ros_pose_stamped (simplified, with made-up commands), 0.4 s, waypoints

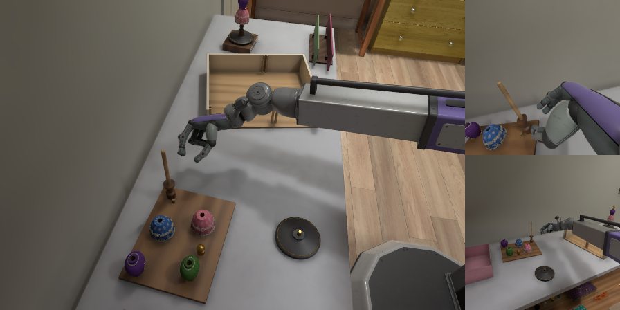R 906 -52 109, 28 77 -57, 94 -34 -1, 31, tips 15 25 122, 24 70 123, 6 71 123, -8 31 78, -18 32 70. Camera 745 487 730, 6 -66 -75, -99 -13 4
pose: {position: {x: 0.9056, y: -0.0516, z: 0.1086}, orientation: {x: -0.728, y: -0.507, z: -0.377, w: 0.266}}
gripper: {position: 0.0308}
thumb: {thumb_x: 0.0152, thumb_y: 0.0247, thumb_z: 0.1223}
index: {index_x: 0.0236, index_y: 0.0705, index_z: 0.1229}
middle: {middle_x: 0.0060, middle_y: 0.0705, middle_z: 0.1227}
ring: {ring_x: -0.0084, ring_y: 0.0310, ring_z: 0.0778}
little: {little_x: -0.0185, little_y: 0.0319, little_z: 0.0703}

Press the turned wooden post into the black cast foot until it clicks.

pose: {position: {x: 0.9298, y: -0.0274, z: 0.0783}, orientation: {x: -0.729, y: -0.507, z: -0.377, w: 0.265}}
gripper: {position: 0.0310}
thumb: {thumb_x: 0.0153, thumb_y: 0.0241, thumb_z: 0.1222}
ring: {ring_x: -0.0085, ring_y: 0.0310, ring_z: 0.0769}
little: {little_x: -0.0174, little_y: 0.0324, little_z: 0.0701}
